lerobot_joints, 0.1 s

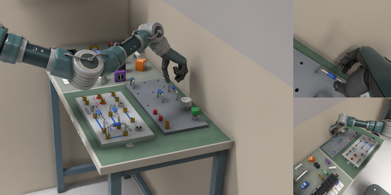R joints 67 18 -57 58 37 -68 35, 754 -88 77, -1 0 -100, 100 -2 -1, 23, tips 15 28 124, 24 66 125, 6 66 126, -10 41 66, -21 39 60. Torso joints 687. Base. Camera 8 -1581 840, 35 82 -45, 92 -38 2
{"j1.pos": 67.1, "j2.pos": 17.6, "j3.pos": -56.7, "j4.pos": 58.2, "j5.pos": 37.4, "j6.pos": -67.9, "j7.pos": 35.0, "grip.pos": 24, "thumb_x.pos": 14.9, "thumb_y.pos": 27.6, "thumb_z.pos": 124.3, "index_x.pos": 23.9, "index_y.pos": 65.6, "index_z.pos": 125.1, "middle_x.pos": 6.4, "middle_y.pos": 65.8, "middle_z.pos": 125.5, "ring_x.pos": -9.8, "ring_y.pos": 40.6, "ring_z.pos": 66.0, "little_x.pos": -21.3, "little_y.pos": 39.0, "little_z.pos": 59.7, "t1.pos": 687.4, "forward.pos": 0.0, "left.pos": 0.0, "turn_left.pos": 0.0}

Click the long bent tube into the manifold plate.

{"j1.pos": 67.3, "j2.pos": 15.9, "j3.pos": -56.9, "j4.pos": 54.9, "j5.pos": 37.0, "j6.pos": -66.1, "j7.pos": 34.3, "grip.pos": 24, "thumb_x.pos": 15.0, "thumb_y.pos": 27.9, "thumb_z.pos": 125.1, "index_x.pos": 23.9, "index_y.pos": 65.6, "index_z.pos": 125.0, "middle_x.pos": 6.4, "middle_y.pos": 65.8, "middle_z.pos": 125.5, "ring_x.pos": -9.8, "ring_y.pos": 40.6, "ring_z.pos": 66.2, "little_x.pos": -21.1, "little_y.pos": 39.1, "little_z.pos": 60.0, "t1.pos": 687.4, "forward.pos": 0.0, "left.pos": 0.0, "turn_left.pos": 0.0}
